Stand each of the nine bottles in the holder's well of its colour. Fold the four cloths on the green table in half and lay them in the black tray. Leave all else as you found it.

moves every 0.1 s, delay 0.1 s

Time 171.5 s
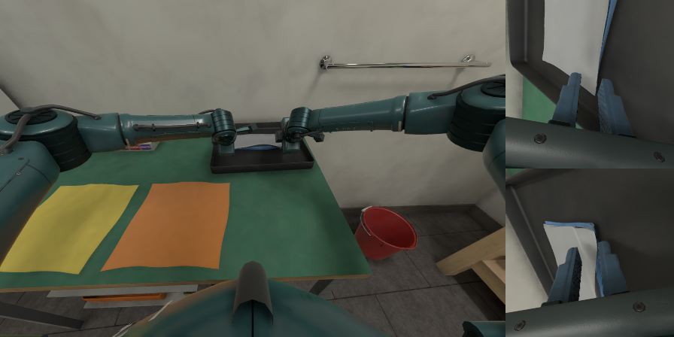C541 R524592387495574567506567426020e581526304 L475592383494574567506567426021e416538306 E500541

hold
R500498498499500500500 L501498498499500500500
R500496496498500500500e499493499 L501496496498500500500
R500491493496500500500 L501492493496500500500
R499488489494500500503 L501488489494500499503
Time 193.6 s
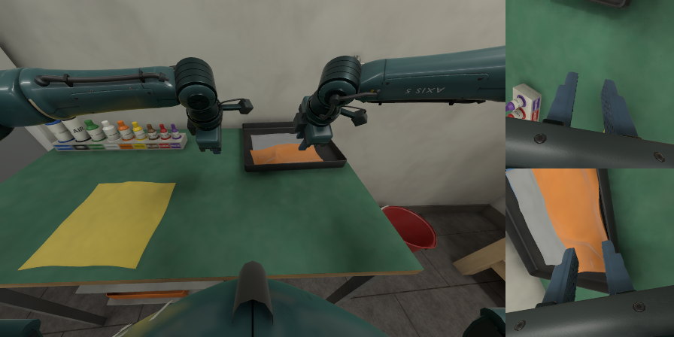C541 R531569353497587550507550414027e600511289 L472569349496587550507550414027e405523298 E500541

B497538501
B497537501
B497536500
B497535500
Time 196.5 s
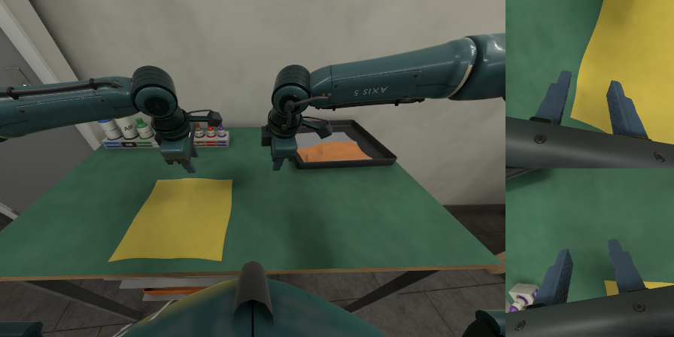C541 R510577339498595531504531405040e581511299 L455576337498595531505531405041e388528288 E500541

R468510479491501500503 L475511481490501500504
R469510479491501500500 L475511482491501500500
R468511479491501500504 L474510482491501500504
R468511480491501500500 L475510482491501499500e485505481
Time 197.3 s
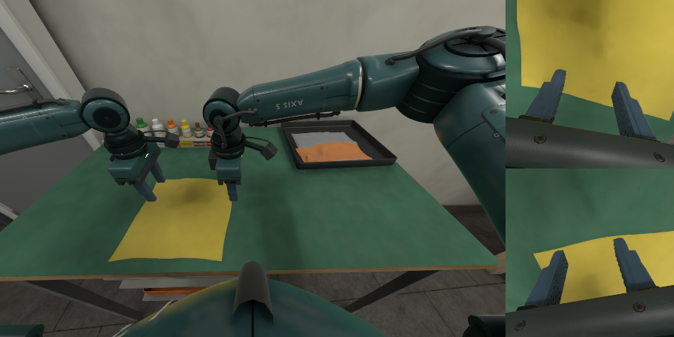C541 R482587320500600504502504400054e554518306 L432587321500600504502504400055e373535271 E500541

R487517491498500501500 L488516492497500500500
R491517494499500501500 L491517494
R494516496 L494516496
R496514497 L496514497
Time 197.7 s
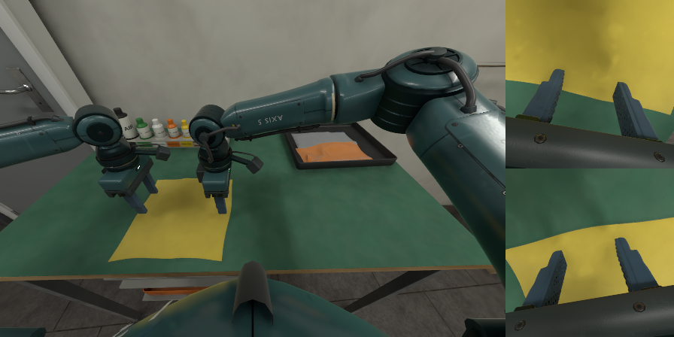C541 R477593317500600500502500400054e550521307 L428593318500600500502500400055e371537268 E500541

R497512497 L497511497
R498508498 L498508498
R498504499 L499505499
R499502500
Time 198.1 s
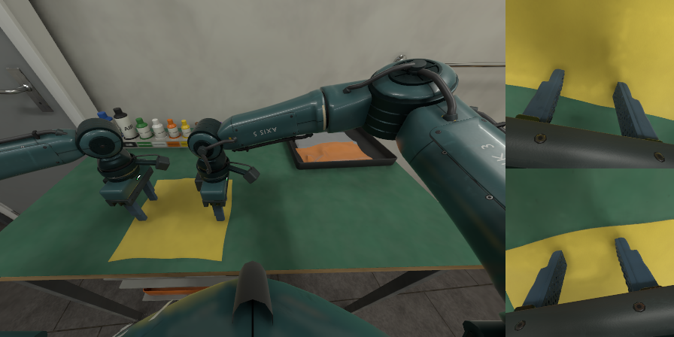C541 R475599316500600500502500400054e548524308 L427599317500600500502500400055e370539266 E500541

hold
hold
R500503500 L500503500
R500505499 L500506501
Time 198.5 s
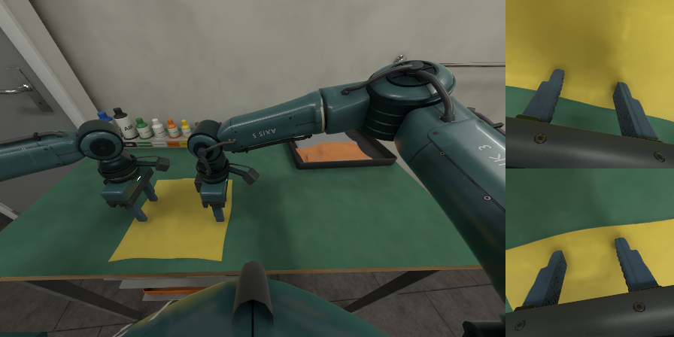C541 R475599316500600500502500400054e548524308 L426599317500600500502500400055e370539266 E500541

R500506499 L500506501
R500505500 L500505500
R500504500 L500504500
L500504500
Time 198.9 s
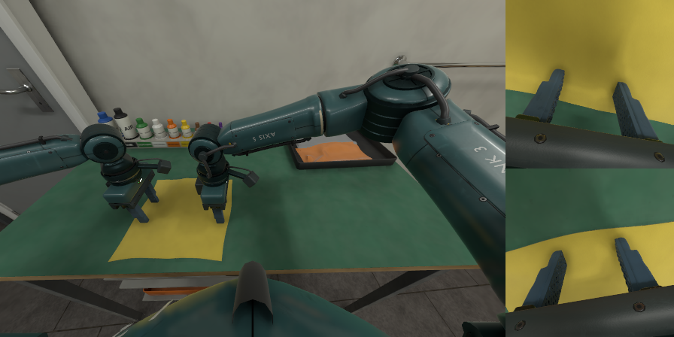C541 R475601316500600500502500400054e547525308 L426601317500600501502501400055e370540266 E500541

hold
hold
R500504500500500499492 L500504500499500500492
hold
R501504501499500500492 L500504499499500500492
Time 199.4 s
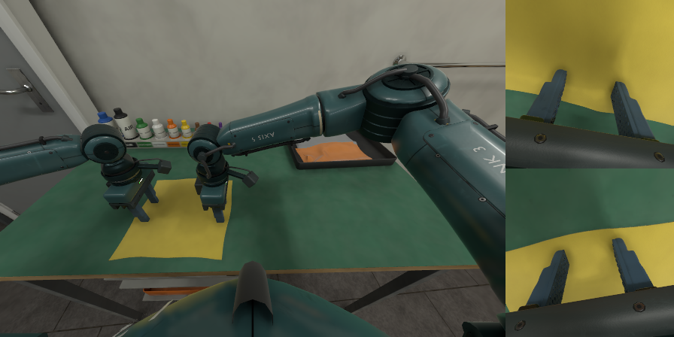C541 R475601315500600501502501400047e547525308 L426601317500600501502501400048e370540266 E500541

hold
R501504500500500500492 L500504499499501500492
hold
R500504500500500500492 L500504499499500499492
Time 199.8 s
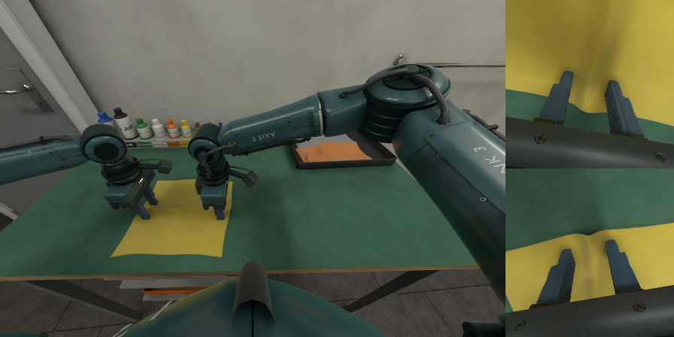C541 R475601316500600501502501400034e547525308 L426601317499600501502501400036e370540267 E500541

hold
R500504500499500500492 L499504499499500500492
hold
R501504500500500499492 L500504499499500500492
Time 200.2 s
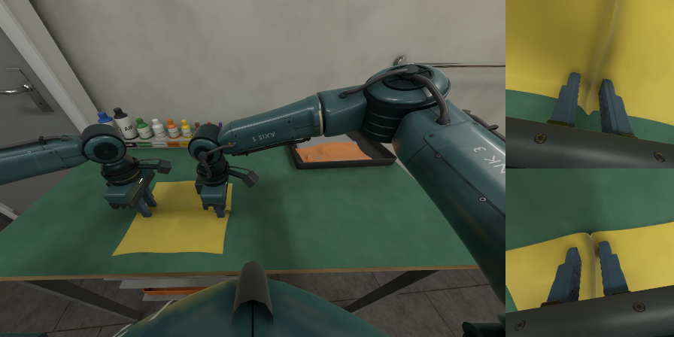C541 R475601316499600500502500400021e547525308 L426601317500600501502501400023e370540266 E500541

hold
R501504500500500500494 L500504499499500500493
hold
R500504500499500500497 L499504499499500500497
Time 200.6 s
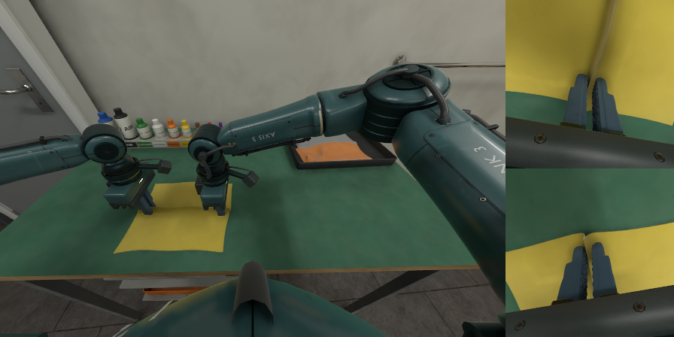C541 R475601316500600501502501400008e547525308 L426601317500600501502501400008e370540267 E500541

hold
R500505501500500500497 L500504500499500499497
hold
hold
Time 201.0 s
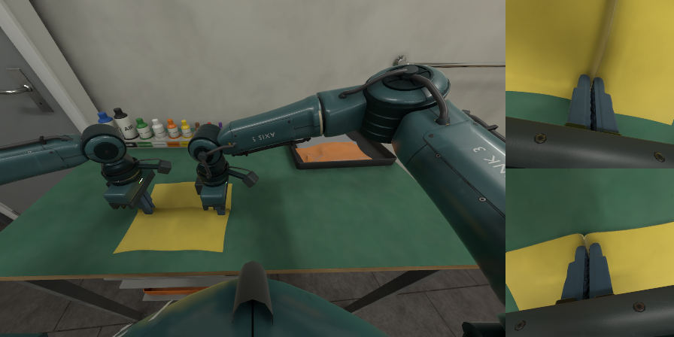C541 R475601315500600500502500400003e547525309 L426601317500600500502500400003e370540267 E500541

L500504500500500500500
hold
hold
R500503501500501500500 L500503500
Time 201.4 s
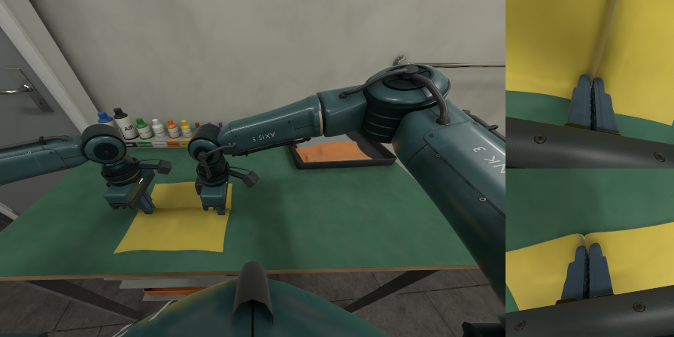C541 R475601315500600500502500400003e547525309 L426601317500600501502501400003e370540267 E500541

R500502501 L500501500499501500500
R500498501500502500500 L500498500499502500500
R500493501500503500500 L500493500499502499500
R500487501500503499500 L500486500500502499500
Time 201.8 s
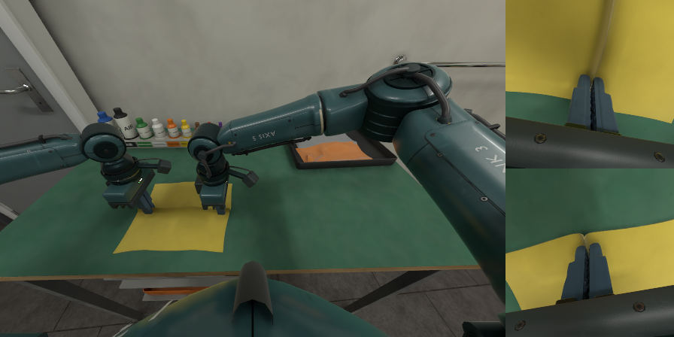C541 R475600315500600500500500400002e547525308 L427600317500600500500500400003e371540266 E500541

R500482500e500488497 L500482500500503500500
R500478500500501500500e501485496 L500478500
R500475500499501500500 L500475500
R500473500499501500500 L500474500e501489500
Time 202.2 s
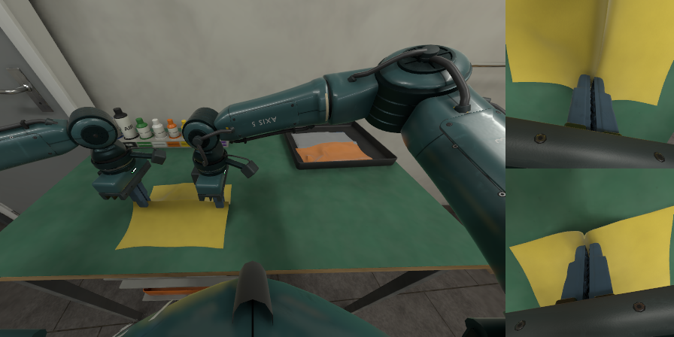C541 R475592315500600500497500400002e548520307 L426592317500600500497500400003e370538266 E500541

R500472500 L500473501
R500472501 L500472500
R500473501 L501473500
R501473500 L502473501500501500500
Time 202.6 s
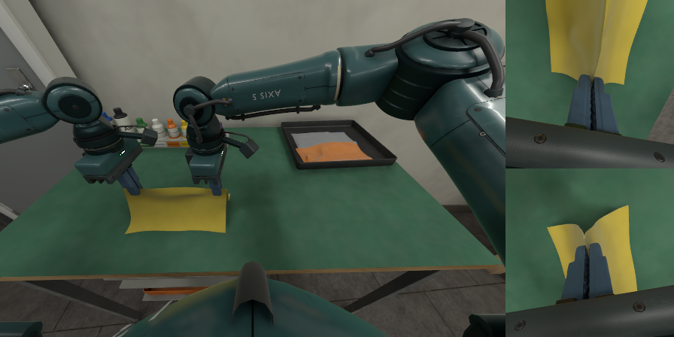C541 R475579316500600500496500400002e549515305 L426579317500600500497500400003e371534266 E500541

R503473501 L503473501
R505474502 L504474502
R507475502 L507476503
R511478503 L511478504
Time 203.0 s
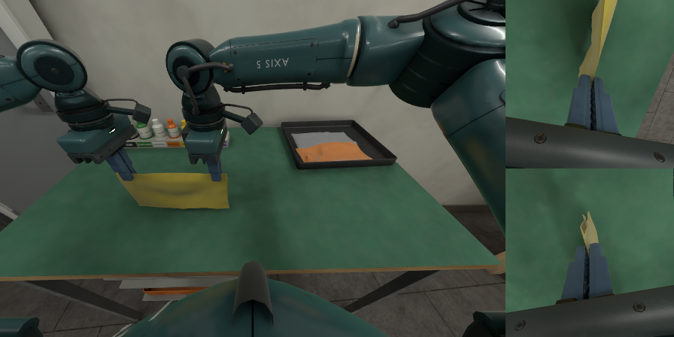C541 R477568316500600500497500400002e551510303 L428568317500600500496500400003e372530268 E500541

R515482505 L515481504e510487512
R519486506 L519486505e512487514
R522490507 L522491506500499500500e514489516
R525495508 L524495508
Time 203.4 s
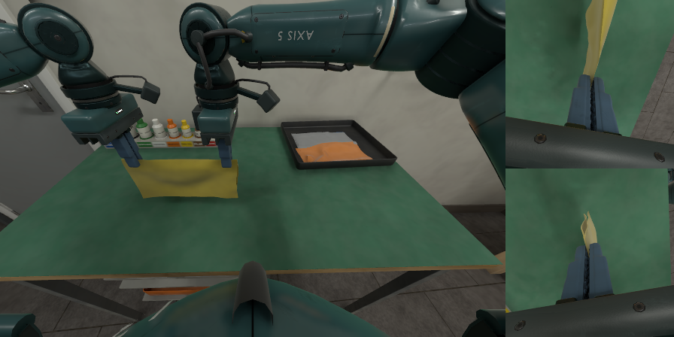C541 R484560318500600500496500400002e556507302 L435560319500600500497500400003e377525273 E500541

R526498508500499500500 L526497508
R527499509 L527499508
R528500509 L527500508500499500500
R528500509 L527500508
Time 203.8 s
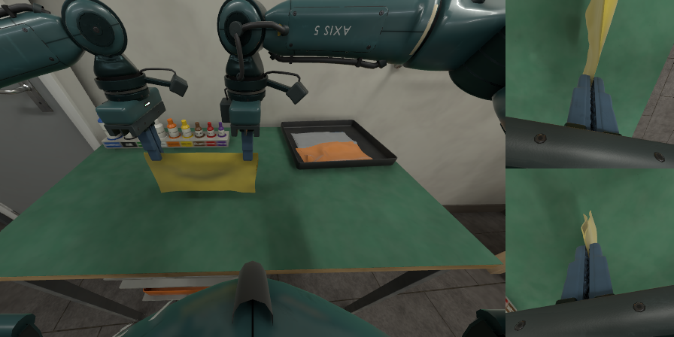C541 R497559322500600500497500400002e569507301 L448559323500600500498500400003e386521284 E500541

R528499509500499499500e522500494 L528499508
R528499508e521500494 L527499508500499500500
R528499508500499500500e522502494 L527499508
R528500509 L527500508
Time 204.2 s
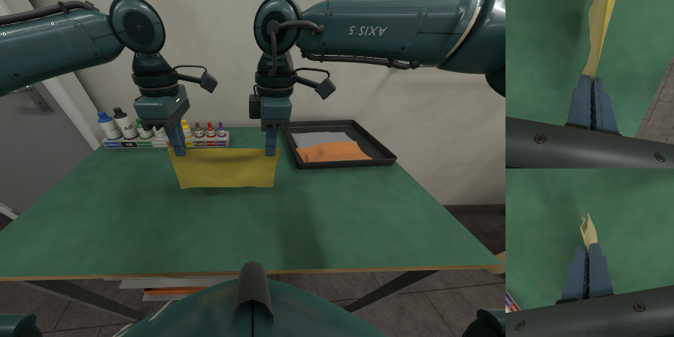C541 R508558326501600500499500400002e576508299 L459558326500600499499499400003e393519289 E500541

R527500509 L527500508
R526500508 L526499507500499499500e522494511
R526499508500499499500 L525499507
R522499507 L522499506501499500500
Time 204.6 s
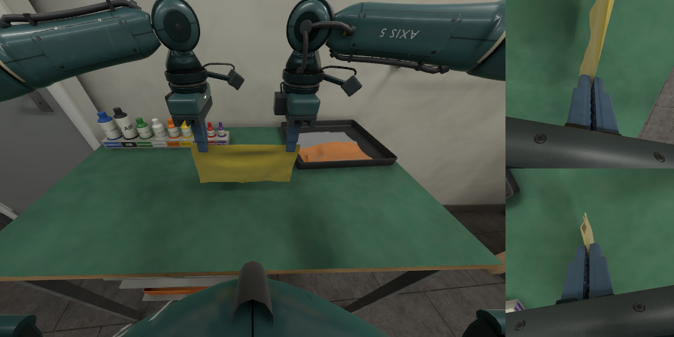C541 R521558330501600500500500400002e587510296 L472558330501600499500499400003e405516297 E500541

R517500506 L517500505
R512500504 L511500504
R507500502 L507500502
R503500501 L503500501
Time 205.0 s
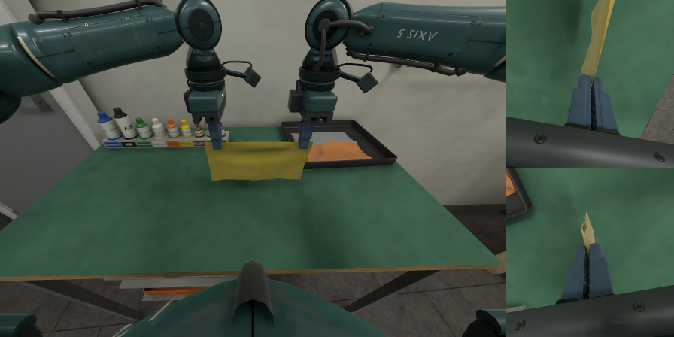C541 R526558332501600500500500400002e590511294 L477558332500600500501500400003e410516299 E500541

hold
hold
hold
hold
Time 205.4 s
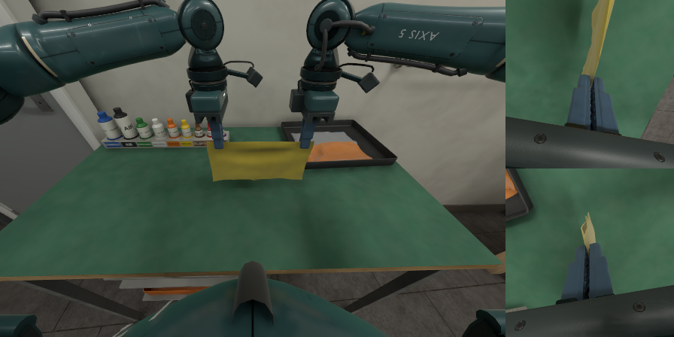C541 R527558332501600500500500400002e591511294 L478558332500600500501500400003e411516299 E500541

B500499500
B500497500
R501500500 B500493500
B501488500
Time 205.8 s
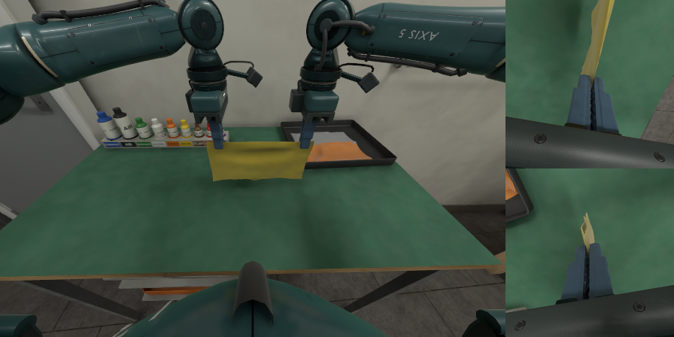C541 R527558332501600500500500400002e590511294 L478558332500600500501500400003e410516299 E500541

R501500500500500501500 B501483499
B501480499
B501477499
B501473500
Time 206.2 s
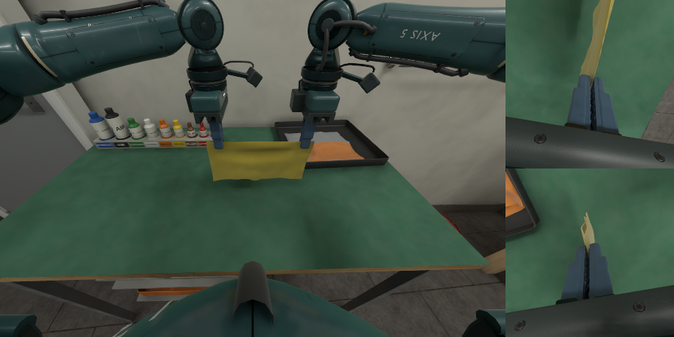C541 R527558332500600500500500400002e590511294 L478558332500600500501500400003e409516299 E500541

B502470500
B502468499
L500500500 B502466499
B502464499
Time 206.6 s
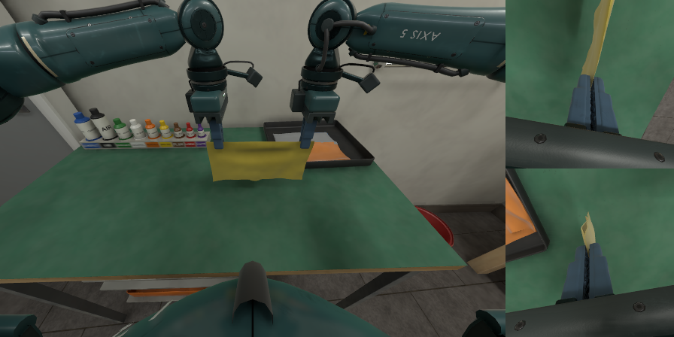C541 R527558332500600500500500400002e589511294 L478558332500600500501500400003e409516299 E500541

B502463499
B501463499
B501463499
B502463499
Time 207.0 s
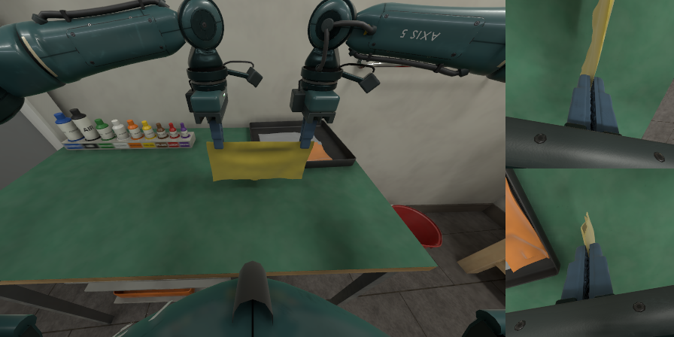C541 R527558332500600500500500400002e589511294 L478558332500600500501500400003e409516299 E500541

B502464499
B502465499
B502467499
B502470499
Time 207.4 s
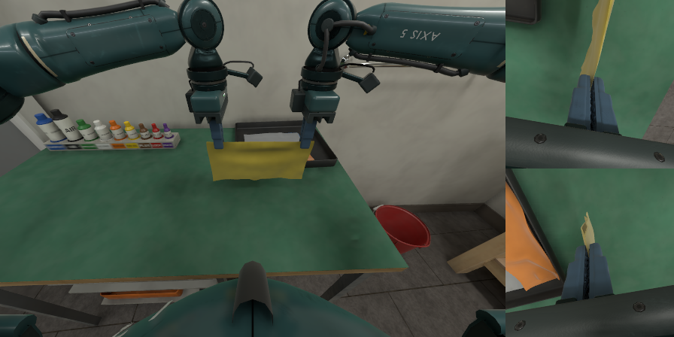C541 R527558332500600500500500400002e589511294 L478558332500600500501500400003e409516299 E500541

B501473500
B501476500
B501479499
B501483499
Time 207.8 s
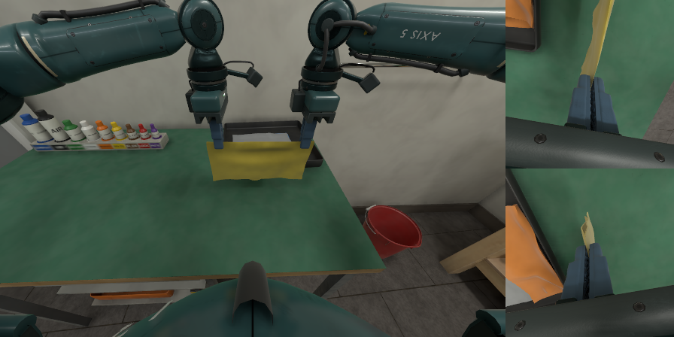C541 R527558332500600500500500400002e590511294 L478558332500600500501500400003e409516299 E500541

B501487500
B500491500
hold
hold
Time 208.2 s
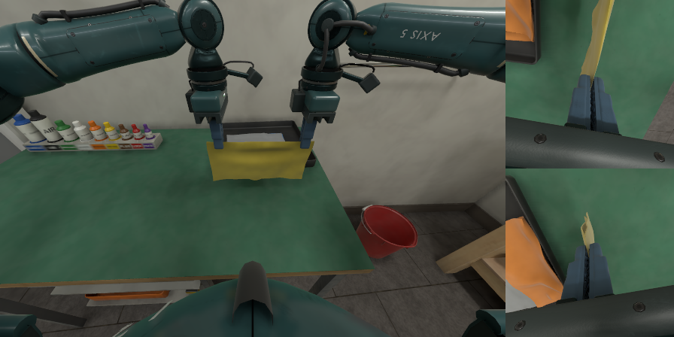C541 R527558332500600500500500400002e591511294 L478558332500600500501500400003e410516299 E500541

hold
hold
hold
hold
hold
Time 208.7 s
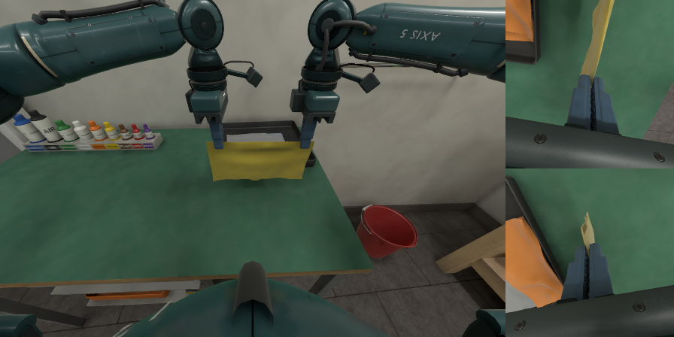C541 R527558332500600500500500400002e591511294 L478558332500600500501500400003e411516299 E500541

hold
R500500502 L500500502
R500500505501500500500 L500500505501500500500
R500500510503499500500 L500500510503500500500
R500500515504499500500 L500500514504499500500
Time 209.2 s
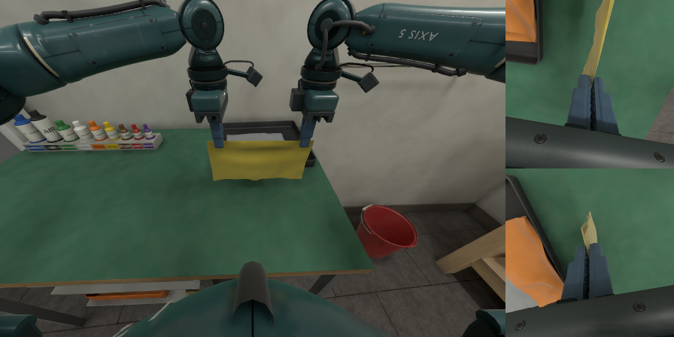C541 R527558334500600501500501400002e591511294 L478558333500600501501501400003e411516299 E500541

R501500520505500500500 L500500518505499501500
R501501524506499500500 L500500522507499501500
R501501527508499500500 L500500526508499500500
R501500530508499500500 L500500529508499500500
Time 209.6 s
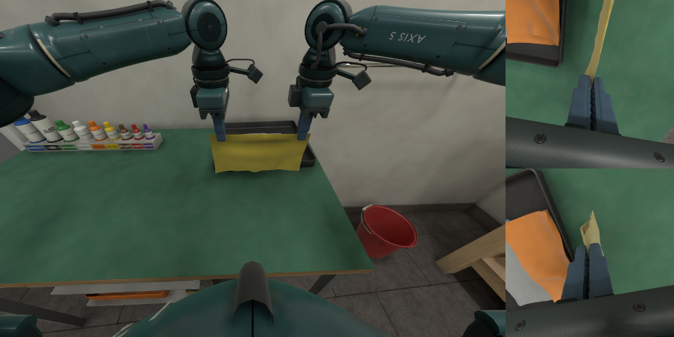C541 R526558343500600509502509400002e589512296 L478558342499600510502510400003e413516300 E500541

R501499531508499500500 L500500530508499501500
R501500531509499500500 L500500529509499501500e508497502
R501500531509499500500 L500499529509499500500e507497501
R501499531509498500500 L500499529509498500500
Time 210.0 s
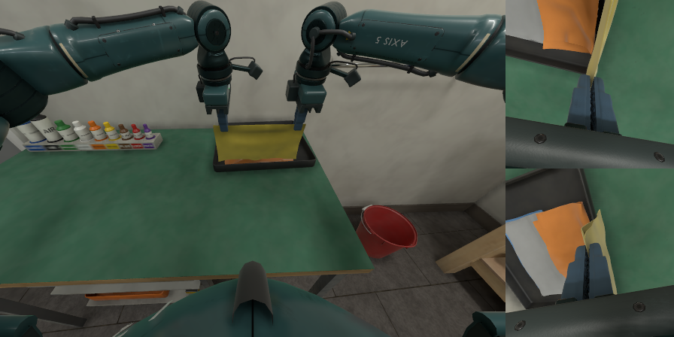C541 R527558357499598522503522402002e586513298 L478558355499598521503521402003e416516301 E500541

R501499532509498500500 L499499530509498501500
R501499532509499500500 L499499530509499501500
R501500531509499500500 L499499530509499500500
R501500531508499500500 L499500529509499500500
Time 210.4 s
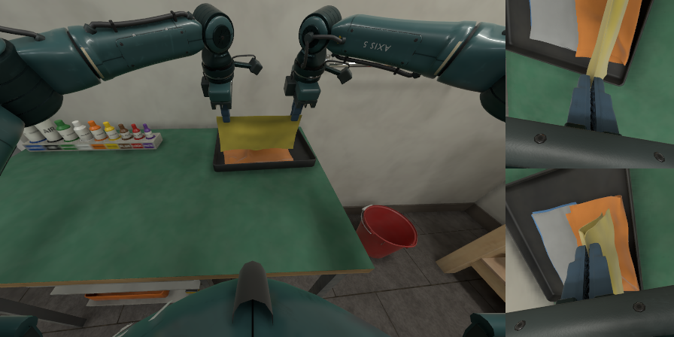C541 R526557371498594534505534406002e582515300 L478557368498594534505534406003e420517303 E500541

R501500530508499500500e491501504 L499500528508499501500
R501500529509499500500 L499501528508498501500
R501501527509499500500 L499502526508498501500
R501504526508500500500 L498503525508499501500
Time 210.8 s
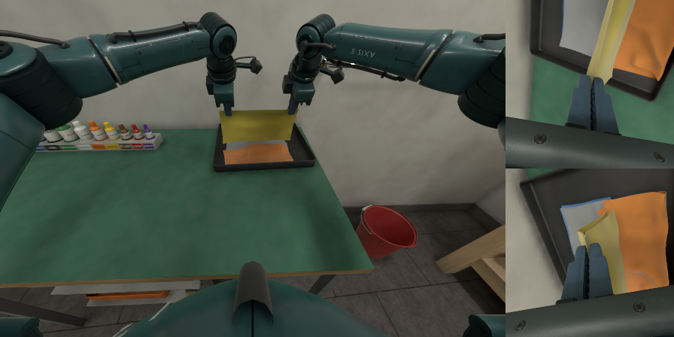C541 R526557383497589545507545411002e578516302 L478557380497590544507544411003e425519304 E500541

R500504524508500500500 L498504524508500501500
R500505522507500500500 L498505522508500500500e505503502
R500506521507500501500 L498506521507500500500
R500506521507500501500 L497506520507499501500
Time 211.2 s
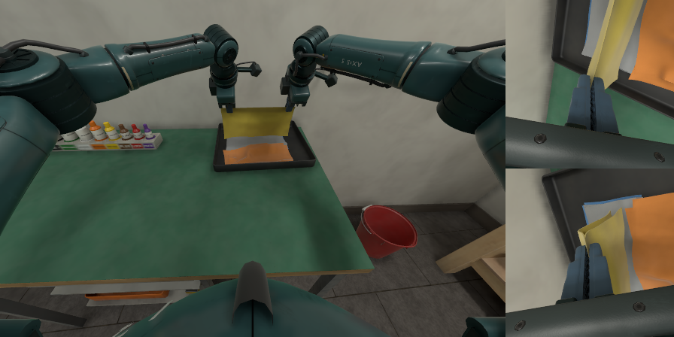C541 R526559394496584554507554416003e574519304 L478559390496584554506554416003e428521306 E500541

R500506519507500500500 L497507519507499501500
R501506517506501500500 L497506517506500500500
R501505514505501500500 L498505514505500500500
R501504511504500500500 L498504511504500501500
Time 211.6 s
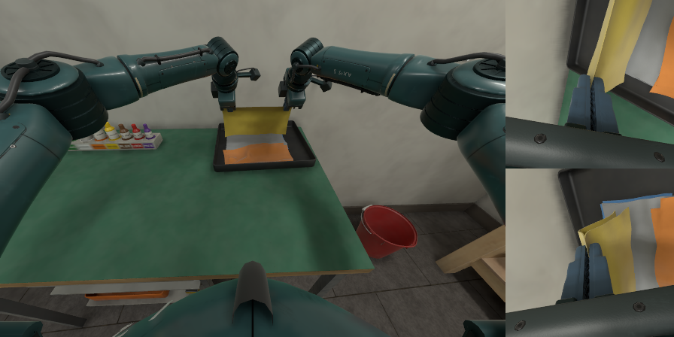C541 R525562401495579561506561421003e572523306 L478562398496579561506561421003e430523307 E500541

R501502507503500500500 L498502507
R501501504 L498501504502499500500
hold
R501500501 L498501501
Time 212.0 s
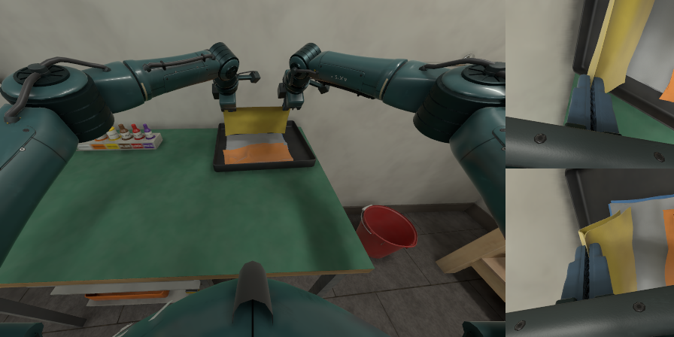C541 R525563404495577564506564423003e570524307 L477563400495576564506564424003e432525307 E500541

hold
hold
hold
hold
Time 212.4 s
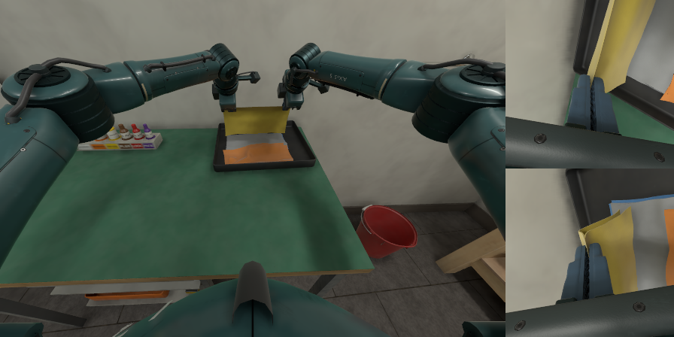C541 R525563404495577564506564423003e570524307 L477563401495576564506565424003e432525307 E500541

hold
R502502499 L498501499
R502503498 L498502498
R502505496 L498505496499500500500
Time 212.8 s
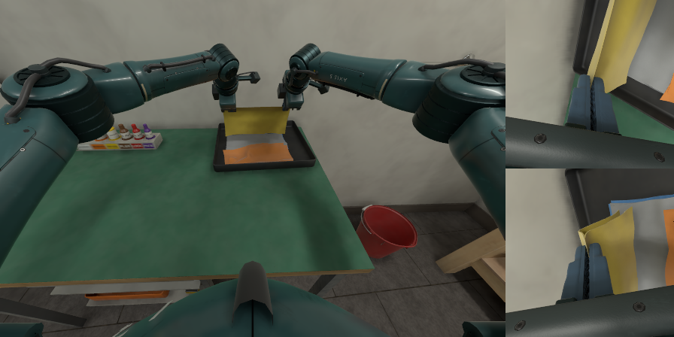C541 R525563404495577564507564423003e570524307 L477563400495576564506565424003e431525307 E500541

R503507494 L498508494
R503510492 L498510492499499500500
R503511491499501500500 L498511491498499501500
R503512491 L498512490
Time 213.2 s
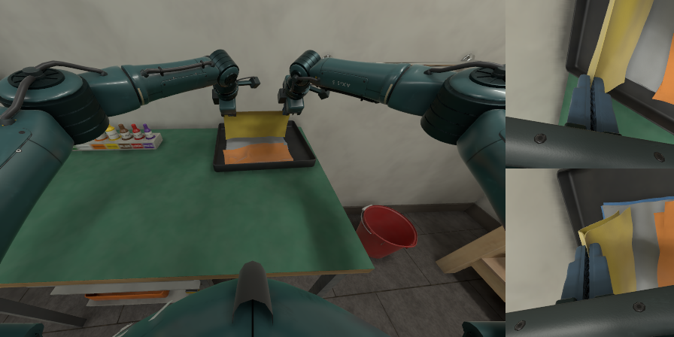C541 R525566401495577564506564423003e573525306 L478566398496577564506564423003e429526307 E500541

R503512490499501500500 L497512490499499500500
R503512489499501500500 L497513489499499500500e491499498
R503512488 L498513488498499500500
R504513487498501499500 L498512487
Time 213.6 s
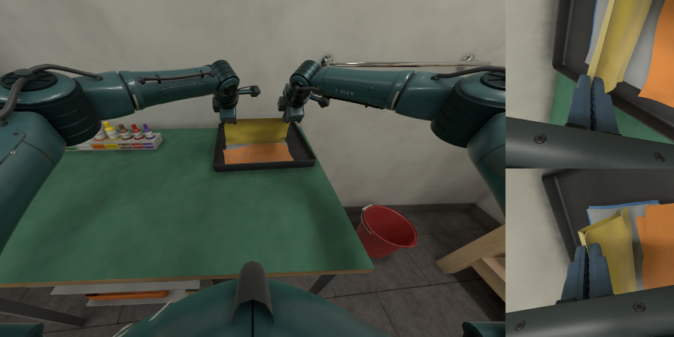C541 R525571397495578563506563423003e577525305 L478571393495578562506563422003e426526307 E500541

R504513487 L498513487
R503513487 L498514487498499501500
R503513488499500500500 L498513487
R503512488498500500500 L498513487
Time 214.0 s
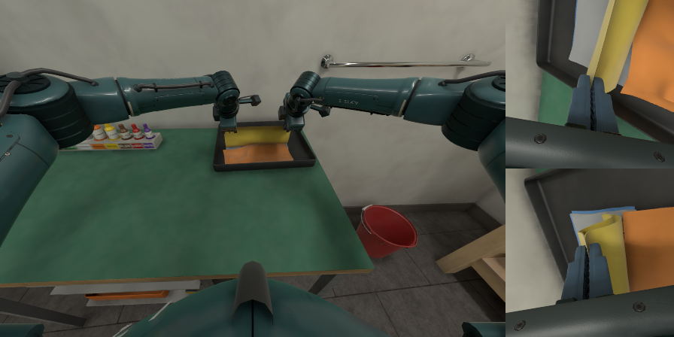C541 R526577392495579562506562422003e581526304 L478577388495579561506561421003e423527306 E500541

R503512488 L498513488499500500500
R503512488 L498512488498500500500
R503512488499501500500 L499511488498499500500
R503511488498501500500e506498497 L499511488
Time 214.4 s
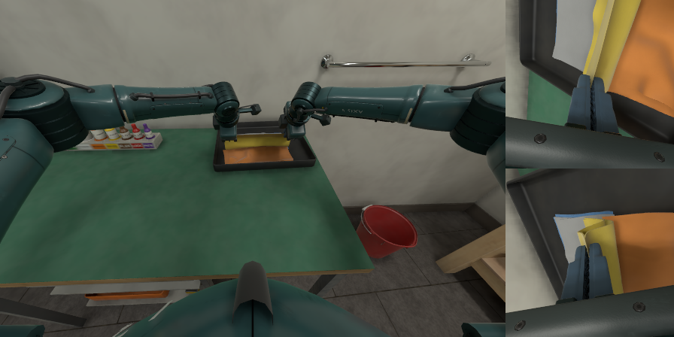C541 R526582387495579560506561421003e584527303 L478582383496580560506560420003e420528306 E500541

R503511488 L498512488499499500500
R503510488499501499500 L498511488
R503511488 L499511488498500500500
R503510489499501500500 L499511488
